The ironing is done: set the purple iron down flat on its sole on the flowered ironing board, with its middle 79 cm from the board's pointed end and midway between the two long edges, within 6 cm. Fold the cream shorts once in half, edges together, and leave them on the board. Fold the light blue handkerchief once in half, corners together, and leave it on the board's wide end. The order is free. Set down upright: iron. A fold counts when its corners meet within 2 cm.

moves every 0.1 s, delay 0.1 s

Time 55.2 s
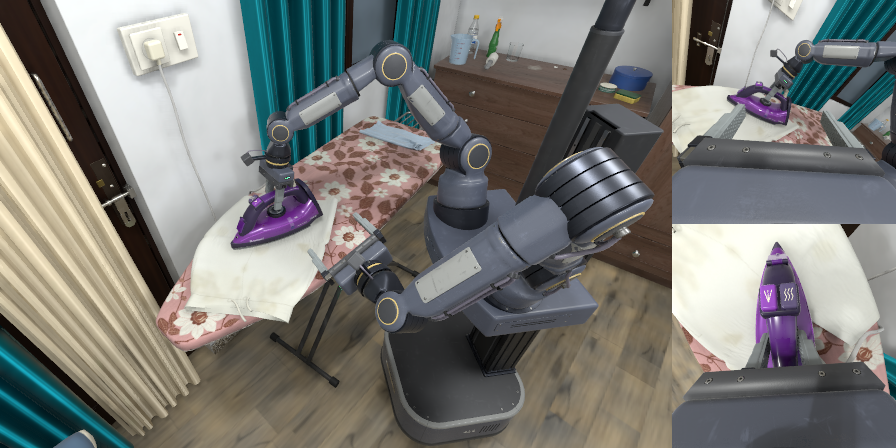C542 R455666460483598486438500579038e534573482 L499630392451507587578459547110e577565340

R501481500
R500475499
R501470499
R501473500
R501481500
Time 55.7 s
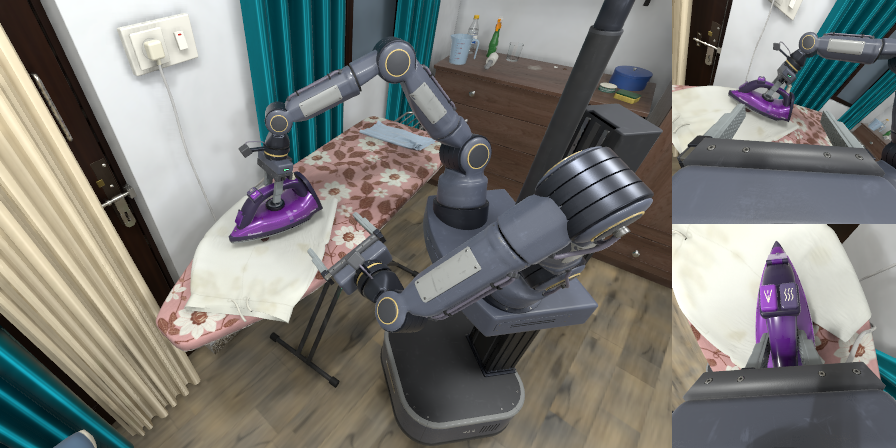C542 R455660460483598486438500579038e536571482 L499630392451507587578459547110e577565340

R501488500
R501491500
hold
hold
hold
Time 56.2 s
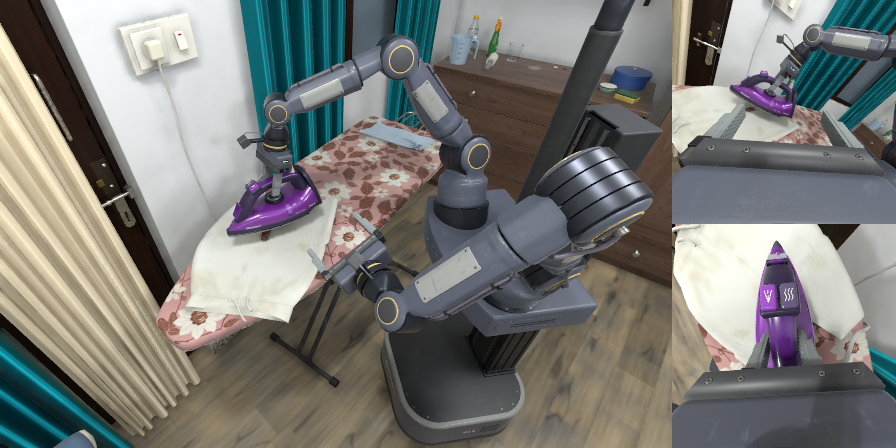C542 R454654460483598486438500579038e538570482 L499630392451507587578459547110e577565340

hold
hold
hold
R502496501500501501500
R505495504500503501500 L501500500499501502500
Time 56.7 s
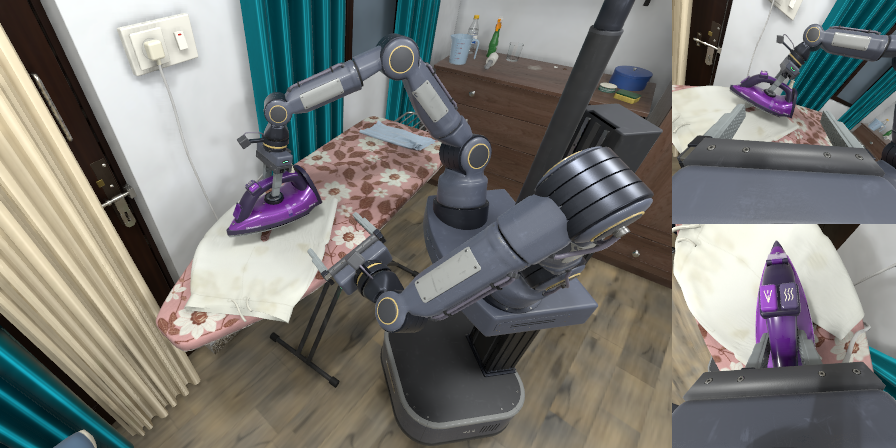C542 R454654460483598486438500579038e538570482 L499630392451507587578459547110e577565340

R509494509500505500500 L501501500498502504496
R515494517500508500500 L500502499497505506500
R521494525500512500500 L499504499496507509494
R526493531500516500500 L499506499494508511500
R530492534500518500500 L499506499493509513500
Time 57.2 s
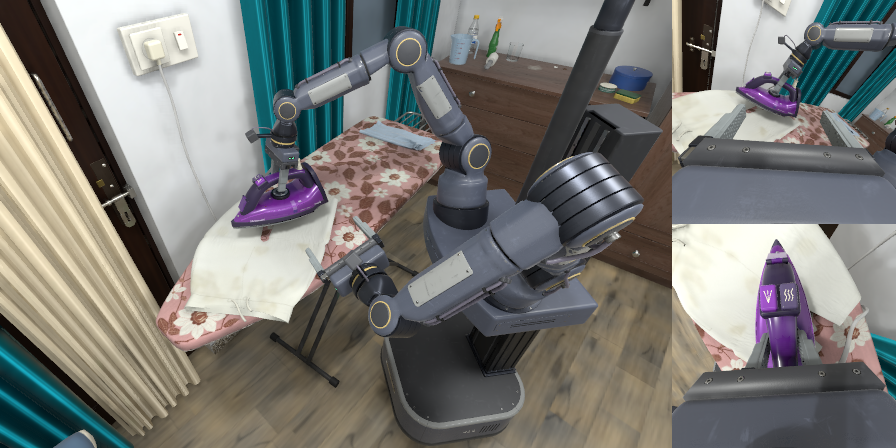C542 R460653466481597488448500586038e543566485 L498631392456507590584468544104e574567339

R531492536500519500500e526485508 L499507499493510514500
R531493536500519500500 L498507499493510514496
R530493535500519500500 L498507498493510514500
R532493536500519499500 L498507498493510514500
R532495537500519499500 L498507498493510514500
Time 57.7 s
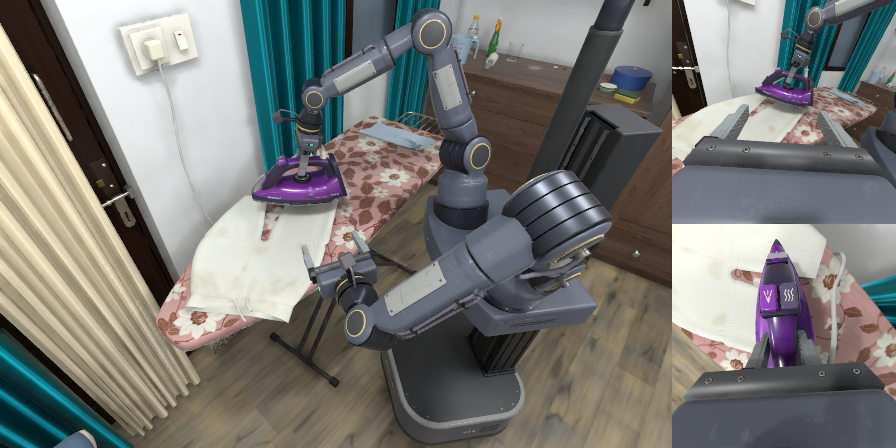C542 R475652485477597496481500598038e558558491 L497635391471510595595495530100e567572337

R531497535500519500500 L498507498494510514496
R532499537500520500500 L498508498493510515500
R532501536500519500500 L498508498493510515500
R532503536500519500500 L498508498493510514500
R531503535500519500500 L498508497493509513496
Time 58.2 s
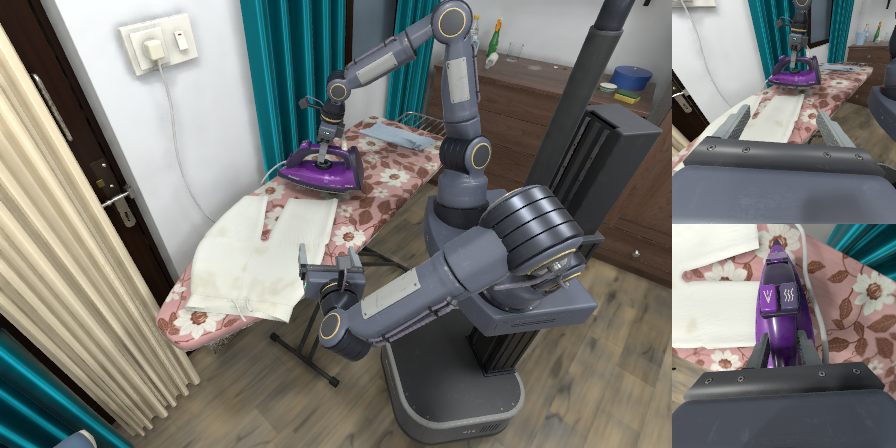C542 R491652505478597504517500599038e571554498 L495640390485516598597524510096e561577337

R531503535500519500500 L498507497493509514500
R532503535500519500500 L498508497493510514500
R530503532500517499500 L497508497493510514500
R526504529500515500500 L497508497493510514496
R519507521500512500500 L497508497493510514500
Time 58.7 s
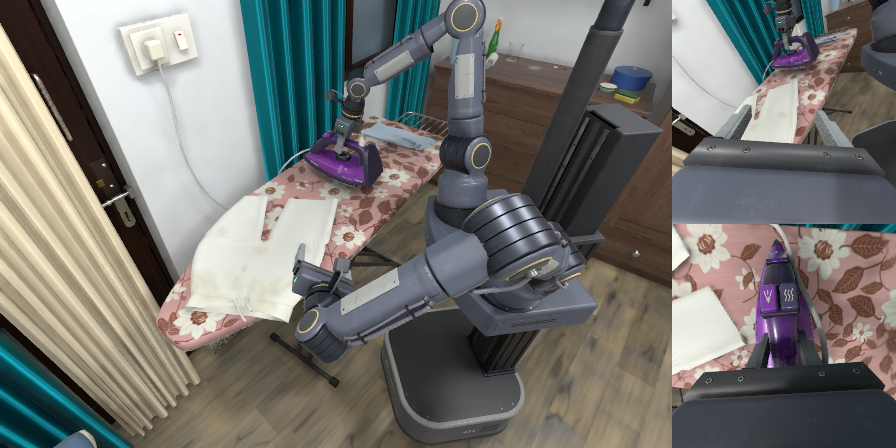C542 R507656523480597511549500587038e581554504 L493644389498527596587548489092e556580338

R514509514500508500500 L497508496493510514500
R508511507500504500500 L497509496493510514500
R504511502500502500500 L497509496493510514496
R502510500 L497509496493510515500
R501508500 L497508496493510514500
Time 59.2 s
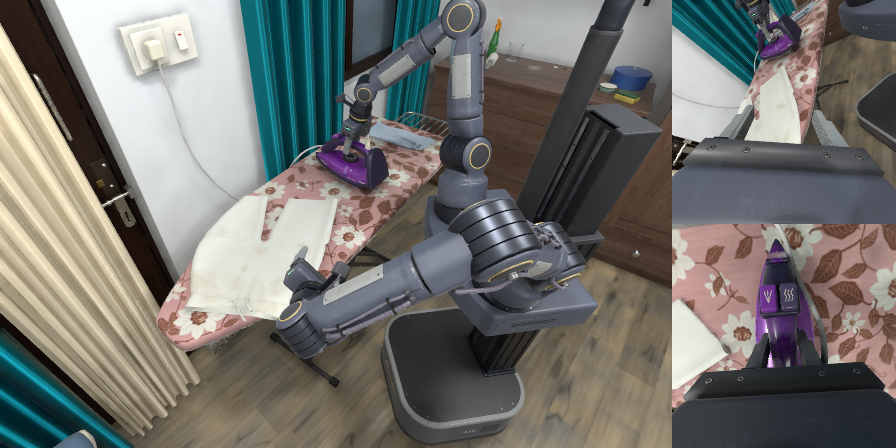C542 R513664530482597513560500580038e579554503 L491649387507540592568565467084e552583339

R501505499 L497508496493510514500
R503502499 L497508496493510514496
R503501499 L497509496493509514500
L496509496493510515500
L496508496493510514500
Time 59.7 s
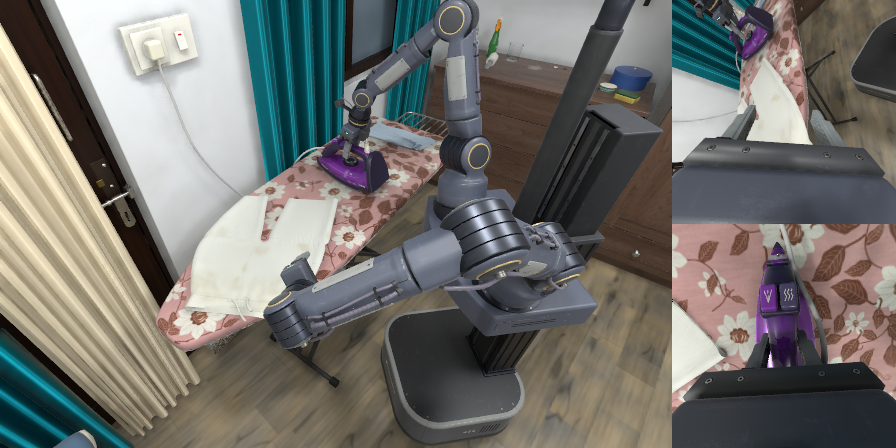C542 R512667531483598514560499580038e575554502 L489654385511553584542574448080e550584341

L496508496493510514496
L496508497493510514500
L495508497492510515500
L495508496492510515500
L495508495493510514496
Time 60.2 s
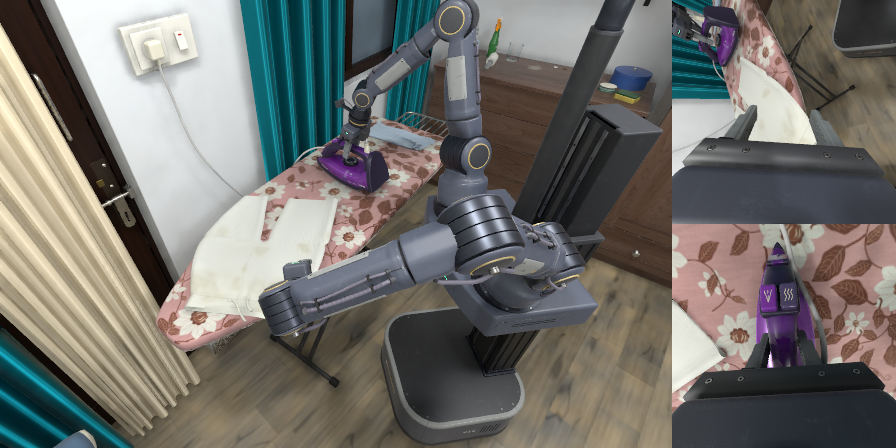C542 R512667531482597514560500580038e575554502 L486658383511565575515574434076e549583343

L495508496493510514500
L495508496493510514500
L495507496493510514500
L495507496493509514496
L495507496493509515500
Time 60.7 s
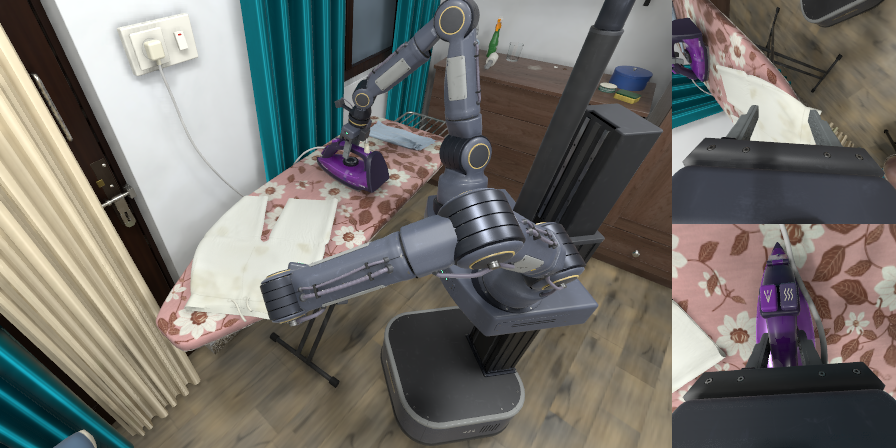C542 R512667531482597514560500580038e575554502 L483664381504577564480563425072e550582344

L494507496493510515500
L494507496493510514500
L494507496492510514496
L495507496492510514500
L494507496493510514500
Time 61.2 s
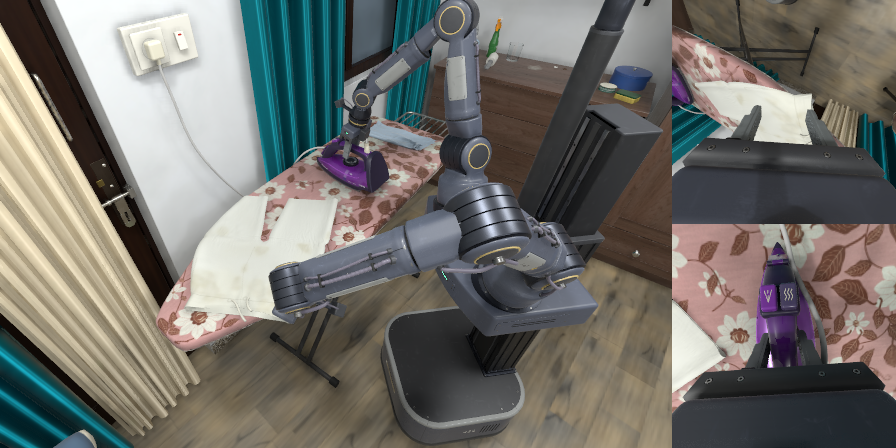C542 R512667531482597514560500580038e575554502 L479668379493585553452544424064e551580344

L494507496493509514500
L494507496493510514496
L494506496493510514500
L494506496493509514500
L495505497494508513500
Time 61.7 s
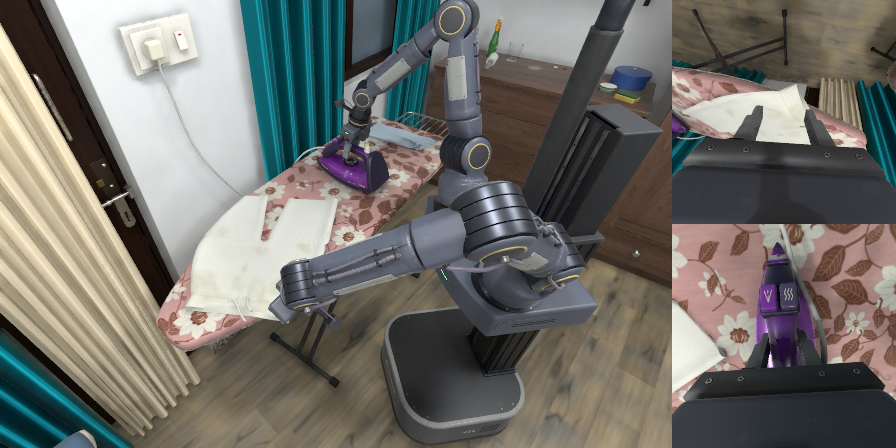C542 R512667531482597514560500580038e575554502 L475672377480588544430519431060e553579344

L496504498495507511500
L497503498496506508500
L498501498498504505500
R502500499
hold
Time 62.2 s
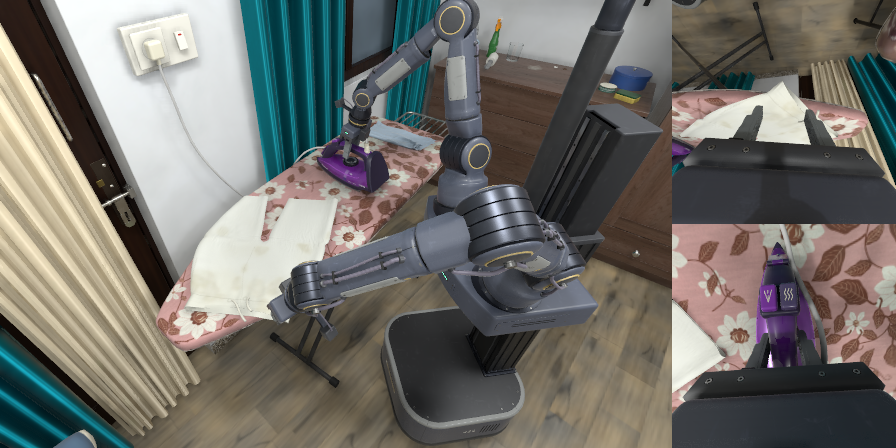C542 R512667531482597514560500580038e575554502 L473674376470587540421501439060e554579342

hold
hold
hold
L502499500
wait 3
R501496500500500500500
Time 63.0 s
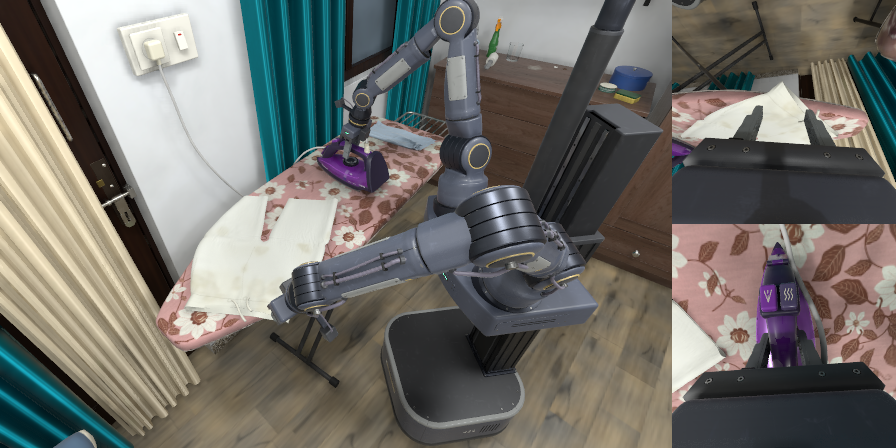C542 R512667531482597514560500580038e575554502 L473674376470586540421500439060e554579342

hold
R501496500 L501498500
hold
R501499500501500501516
hold
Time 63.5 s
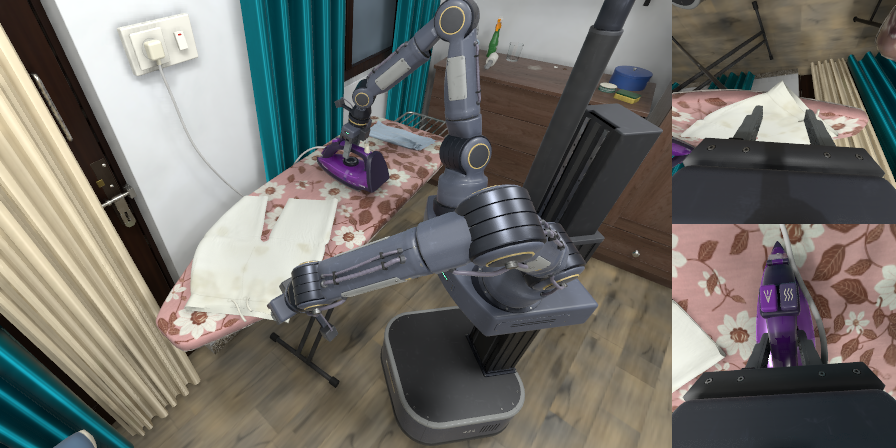C542 R513667531483598513560500580038e575554502 L473674376470586540421500439060e554579342

hold
hold
hold
R501500500500500500500
hold
